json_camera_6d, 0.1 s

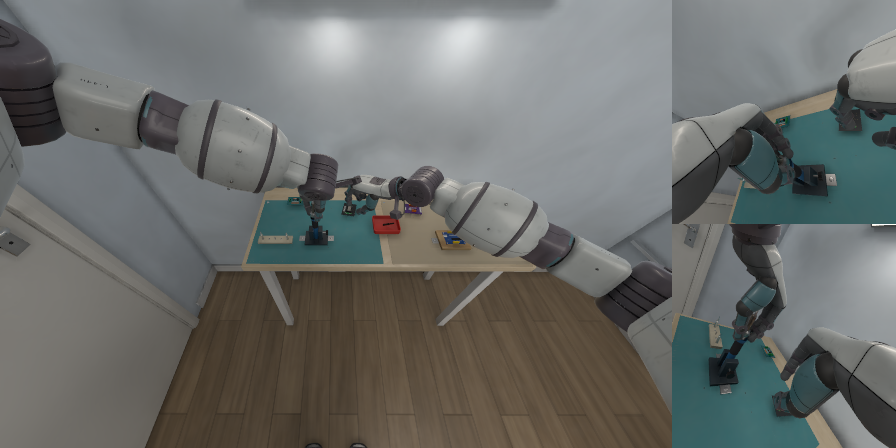R 65 -62 765, -27 45 85, -72 -68 13, 11, tips 21 36 153, 23 80 155, 9 54 93. L -70 -37 735, -1 67 74, 42 67 -61, 13, tips 23 -38 153, 33 -70 154, 9 -74 154. Base. Head 0 49. Camera 1445, 0 -66 -75
{"right": {"position": [0.065, -0.062, 0.765], "rotation": [-0.639, 0.580, -0.506, -0.722, -0.678, 0.135], "gripper": 0.011, "thumb": [0.021, 0.036, 0.153], "index": [0.023, 0.080, 0.155], "middle": [0.009, 0.054, 0.093]}, "left": {"position": [-0.070, -0.037, 0.735], "rotation": [0.906, -0.308, 0.289, 0.422, 0.673, -0.607], "gripper": 0.013, "thumb": [0.023, -0.038, 0.153], "index": [0.033, -0.070, 0.154], "middle": [0.009, -0.074, 0.154]}, "base": [0.000, 0.000, 0.000], "head": [-0.001, 0.850]}

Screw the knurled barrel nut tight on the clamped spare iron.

{"right": {"position": [0.065, -0.061, 0.766], "rotation": [-0.639, 0.580, -0.506, -0.723, -0.677, 0.136], "gripper": 0.011, "thumb": [0.021, 0.036, 0.153], "index": [0.023, 0.080, 0.155], "middle": [0.009, 0.054, 0.092]}, "left": {"position": [-0.072, -0.037, 0.735], "rotation": [0.999, 0.024, -0.026, -0.035, 0.741, -0.671], "gripper": 0.001, "thumb": [0.022, -0.049, 0.150], "index": [0.032, -0.066, 0.153], "middle": [0.009, -0.070, 0.152]}, "base": [0.000, 0.000, 0.000], "head": [-0.002, 0.850]}
